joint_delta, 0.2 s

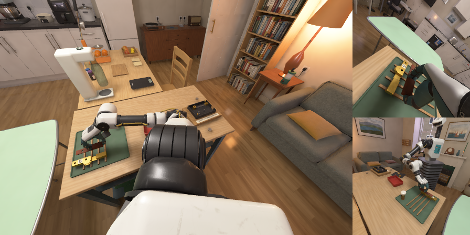R joints -2 51 113 60 -59 -14, 446 -356 844, 7 4 -100, 87 49 8, 44, tips 15 17 124, 24 76 125, 7 77 125, -10 41 57, -22 41 52. Torso joints 331. Base. Head -85 48. Camera 21 -84 1430, 3 -67 -75, -99 -10 5

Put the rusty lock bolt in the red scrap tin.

R499560534529508549485t502532490i498483497m499484496r499500500l500500500 B500500500 E500500
